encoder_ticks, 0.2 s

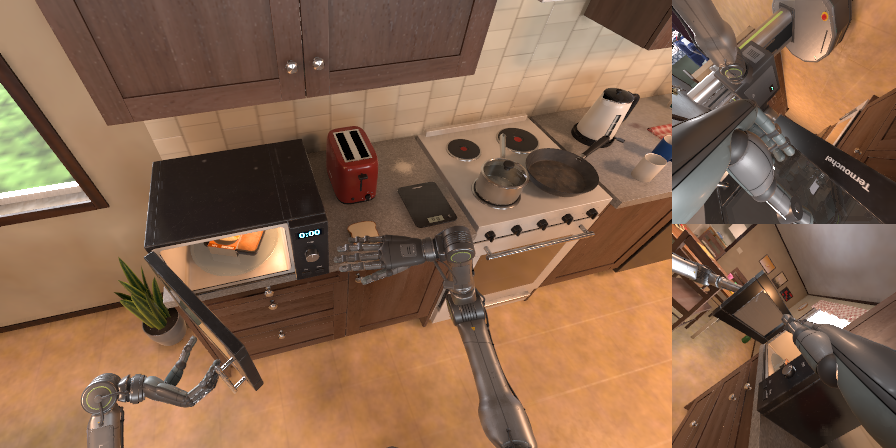R joints 87 26 92 83 -93 -15, 617 -24 1101, 34 48 -81, 0 86 50, 33, tips 66 124 88, 32 171 115, 5 179 127, -21 173 115, -47 144 104. L joints 36 87 87 -21 95 16, 510 441 989, 54 -84 -7, 78 47 42, 68, tips 18 26 139, 25 -60 149, 5 -61 149, -15 -61 145, -33 -64 130. Torso joints 349. Camera 118 207 1952, 62 -16 -77, -25 -97 0
3036,2348,3092,2996,992,1878,33,66,124,88,32,171,115,5,179,127,-21,173,115,-47,144,104,2456,3033,3040,1814,3126,2231,68,18,26,139,25,-60,149,5,-61,149,-15,-61,145,-33,-64,130,349

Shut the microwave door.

3036,2348,3092,2996,992,1878,33,67,124,89,32,170,116,5,182,121,-22,173,116,-48,147,101,2456,3033,3040,1814,3126,2231,70,18,27,139,25,-60,149,5,-61,149,-15,-62,145,-33,-64,130,349
